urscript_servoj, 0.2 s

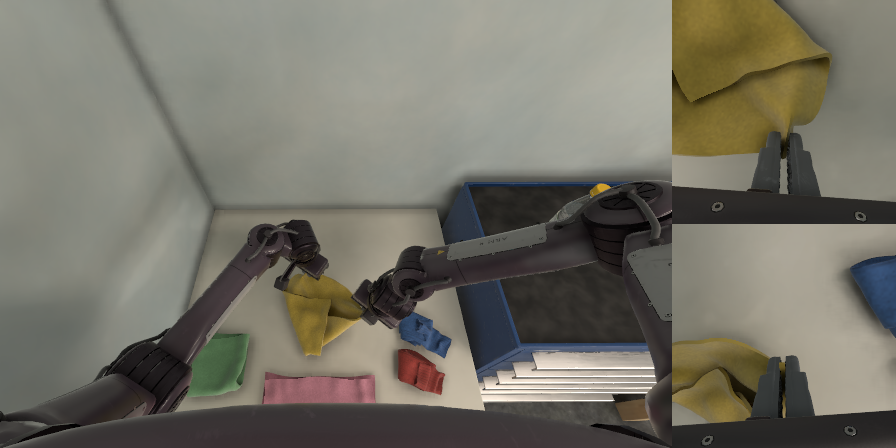R joints 72 27 -126 97 -32 -30 6, 408 -80 890, 25 14 -96, -56 -79 -26, 3. L joints 21 8 -31 68 -39 -69 33, 514 75 884, 16 0 -99, 56 83 8, 6. Torso joints 942. Base. Head 0 54. Camera 129 -1 1642, 58 0 -82, 0 -100 0
servoj([1.2591, 0.4750, -2.1937, 1.6844, -0.5628, -0.5237, 0.1092]) # right
rq_move(248) # right
servoj([0.3610, 0.1390, -0.5475, 1.1897, -0.6894, -1.2117, 0.5796]) # left
rq_move(242) # left
set_torso([0.942])
set_base([0.000, 0.000, 0.0000])
set_head([-0.0003, 0.9495])

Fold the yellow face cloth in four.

servoj([1.3148, 0.5112, -2.1841, 1.7673, -0.5901, -0.5536, 0.0419]) # right
rq_move(255) # right
servoj([0.2632, 0.1648, -0.4708, 1.3819, -0.7187, -1.2936, 0.6555]) # left
rq_move(239) # left
set_torso([0.941])
